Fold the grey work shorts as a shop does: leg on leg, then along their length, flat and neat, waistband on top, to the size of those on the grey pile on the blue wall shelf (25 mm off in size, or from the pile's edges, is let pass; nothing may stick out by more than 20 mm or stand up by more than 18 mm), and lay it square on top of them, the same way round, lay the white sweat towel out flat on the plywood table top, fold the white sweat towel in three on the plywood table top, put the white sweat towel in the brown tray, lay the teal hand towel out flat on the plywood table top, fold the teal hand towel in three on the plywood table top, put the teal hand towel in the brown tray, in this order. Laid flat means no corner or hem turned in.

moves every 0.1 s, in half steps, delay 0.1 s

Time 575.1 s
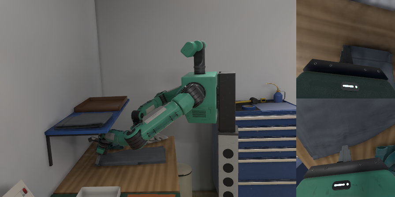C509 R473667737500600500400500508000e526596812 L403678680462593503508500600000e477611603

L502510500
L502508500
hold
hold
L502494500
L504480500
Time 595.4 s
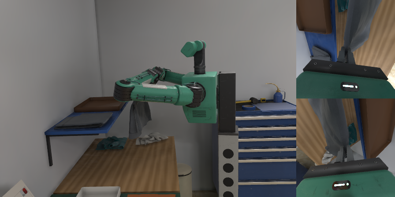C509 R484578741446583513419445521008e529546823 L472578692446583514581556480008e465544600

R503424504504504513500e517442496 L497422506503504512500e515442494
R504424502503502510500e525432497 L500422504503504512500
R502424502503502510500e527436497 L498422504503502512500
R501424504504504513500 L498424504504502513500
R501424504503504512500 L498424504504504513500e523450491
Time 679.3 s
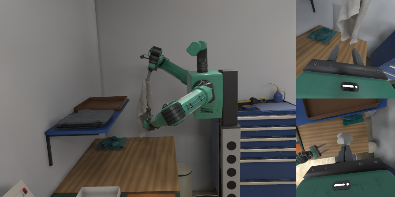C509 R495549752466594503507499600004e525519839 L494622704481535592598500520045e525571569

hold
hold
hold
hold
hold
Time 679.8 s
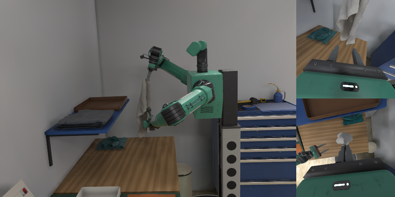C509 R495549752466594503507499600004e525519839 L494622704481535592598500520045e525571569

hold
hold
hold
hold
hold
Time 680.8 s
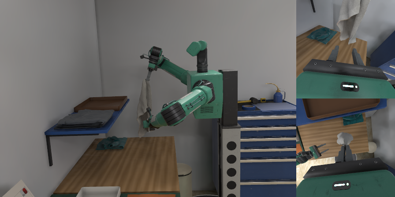C509 R495549752466594503507499600004e525519839 L494622704481535592598500520045e525571569

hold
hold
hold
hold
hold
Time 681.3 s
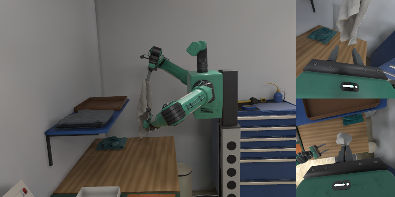C509 R495549752466594503507499600004e525519839 L494622704481535592598500520045e525571569

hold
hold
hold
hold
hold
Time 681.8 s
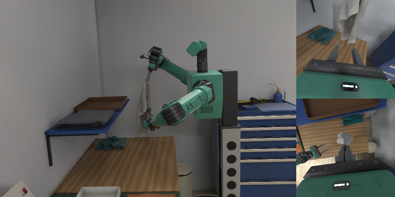C509 R495549752466594503507499600004e525519839 L494622704481535592598500520045e525571569

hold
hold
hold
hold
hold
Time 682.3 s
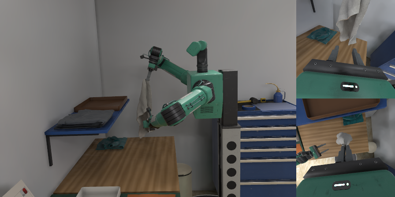C509 R495549752466594503507499600004e525519839 L494622704481535592598500520045e525571569

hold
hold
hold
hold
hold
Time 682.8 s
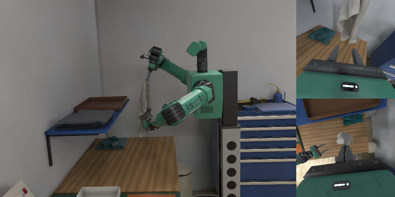C509 R495549752466594503507499600004e525519839 L494622704481535592598500520045e525571569

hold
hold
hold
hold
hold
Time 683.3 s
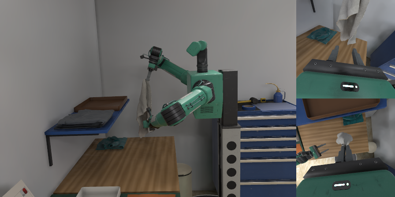C509 R495549752466594503507499600004e525519839 L494622704481535592598500520045e525571569

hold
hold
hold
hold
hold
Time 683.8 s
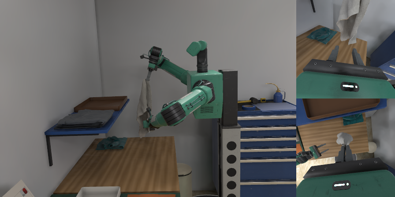C509 R495549752466594503507499600004e525519839 L494622704481535592598500520045e525571569

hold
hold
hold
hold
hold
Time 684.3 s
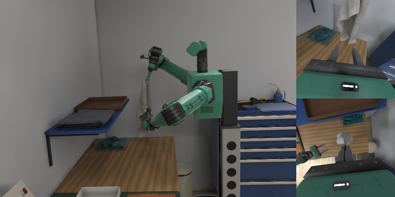C509 R495549752466594503507499600004e525519839 L494622704481535592598500520045e525571569

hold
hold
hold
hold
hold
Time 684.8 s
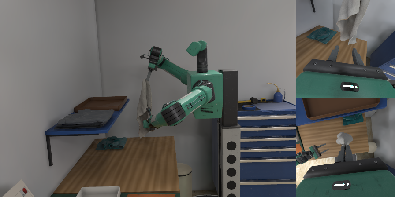C509 R495549752466594503507499600004e525519839 L494622704481535592598500520045e525571569

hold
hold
L501506510500506500500
L500514520502512500500
R502500502 L498522530504516500500
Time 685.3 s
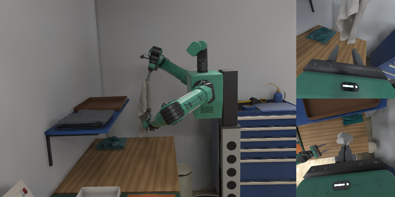C509 R495549751466594503507499600004e525519839 L494623705484534593599500517045e524570570

L500526534506518501500
L500526534504520500500
L500524534504520500500
L502524536504520500500
L504524537506520499500
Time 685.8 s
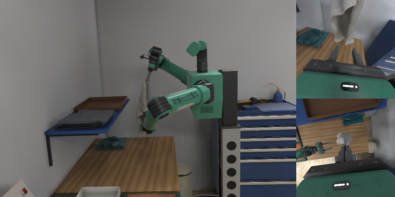C509 R495549752466594503507499600004e525519839 L493629713498531595600500502045e509565582

L502520536506520499500
L500518536506520501500
L502516536504518500500
L501516538504514500500
L503516539502508500500
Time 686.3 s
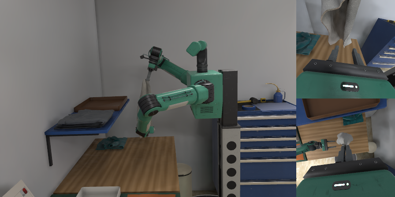C509 R495549752466594503507499600004e525519839 L493635724517525595598500482045e497564598

L503514539
L507514541
L509512541
L513512542
L513508542
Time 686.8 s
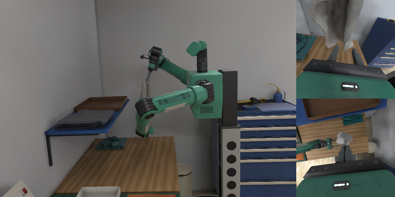C509 R495549752466594503507499600004e525519839 L494639735519525595598500480045e493570607

L510506533e488514531
L509502525e491510523
L506502513
hold
hold
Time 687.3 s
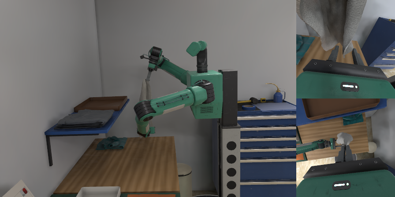C509 R495549752466594503507500600004e525519839 L496641742519525595598500480045e491575612

hold
hold
hold
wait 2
L500498498
hold
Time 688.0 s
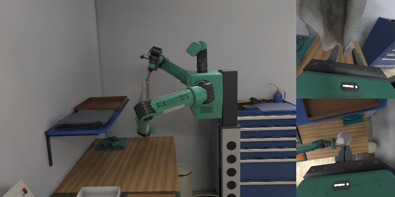C509 R495549752466594503507499600004e525519839 L496641742519525595598500480045e491575612

hold
hold
L501500504
L501500508
hold
hold
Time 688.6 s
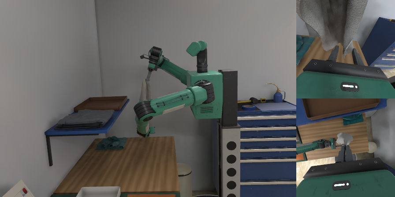C509 R495549752466594503507499600004e525519839 L495641743519525595598500480045e490575613

hold
L500498498500500500460
L500498498500500500460
L502498500500500502461
hold
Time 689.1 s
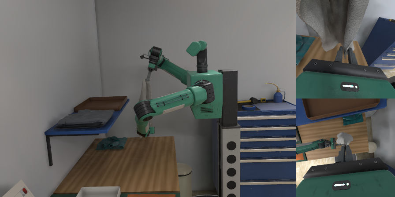C509 R495549752466594503507499600004e525519839 L495641742519525595598500480007e490575613

L502498500500500500500
hold
hold
hold
R502498502496506500500 L500490484496500501500
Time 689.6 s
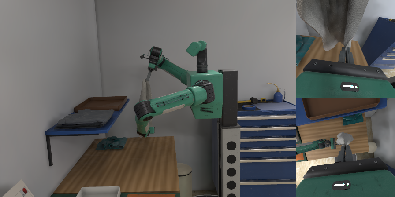C509 R495549752466594503507499600004e525519839 L495641743519525595598500480003e490575613

R501498504490514497500 L498480468492498503500
R501500506487520492500 L496472451487498504500
R499502508485522490500 L495466443483496504500
R497504508485522490500 L493464441483496504500
R497504508483524490500 L493466443483498504500
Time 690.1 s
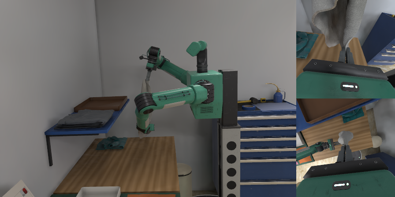C509 R494550754472596498522508597004e526521842 L493635732516535592599501483003e492563607

R497504508483524490500 L493468445483498504500
R497506510485524492500 L493468445483498506500
R497506508485524492500 L490470446481498506500
R497508506483524490500 L490470446481496504500
R497510508483524490500 L490472448481496504500
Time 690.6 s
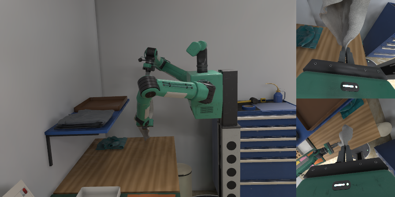C509 R493552756479597489543519588004e529525846 L491627717512550586599503485003e497540602

R495514507483524490500 L488474448483498506500e529426497
R495518507483526490500 L488476448481498506500e533450480
R495524505483526490500 L489476444481498504500e539468462
R495526505483524490500 L488476446481496504500e539478460
R493528505483524490500 L488478448481496504500e537482462
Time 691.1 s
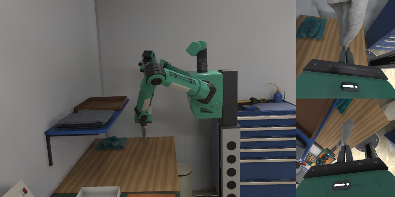C509 R491556758484597480562526574004e532531851 L488621705508562578599505487003e506524597

R493530505483526490500 L488478450481496506500e536484468
R493534505483526490500 L486478452481498506500e534486470
R493536505483524490500 L486480454481498506500e531486476
R493534505483524490500 L485480456481496506500e528484481
R493536505483526490500 L487480460481494506500e524486489
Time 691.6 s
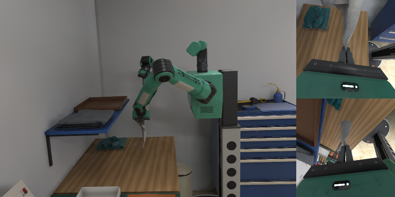C509 R488566759488594467580529552004e536539857 L483615691502575566599507489003e516519588

R494536503483526490500 L486478464481496506500e521482493
R494538503483524490500 L488478468481496504500e517482496
R494538503485524490500 L488480470481496504500e514482500
R492540503485526490500 L488480470481496506500e512482501
R492542503483526490500 L490480471481498506500e512482501
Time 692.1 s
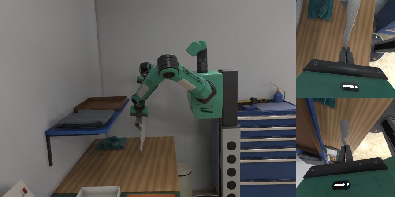C509 R486576760488589456592526528004e540546861 L479609682496585553599510491003e523514585

R492546503483524490500 L491480473483496506500e509482507
R492548501483526490500 L491482475483496506500e509480507
R492550501483526490500 L491482475481496506500e504482513
R494552501483526490500 L489482476481498504500e503480512
R492554501483524490500 L488482480483498504500e502478514
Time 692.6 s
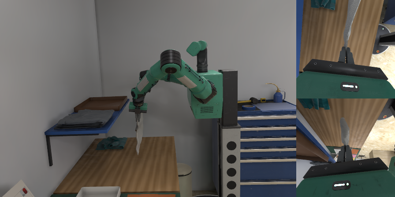C509 R483590761485583446598520502004e545554865 L476605675491592538599513492003e526509586

R492554501483524490500 L490484481483496506500e500480520
R492546501487520492500 L494486485485496506500e498486514
R496530500491516495500 L497490492489498505500e497494508
R498516498 L501494494494498501500e495500505
L500498496
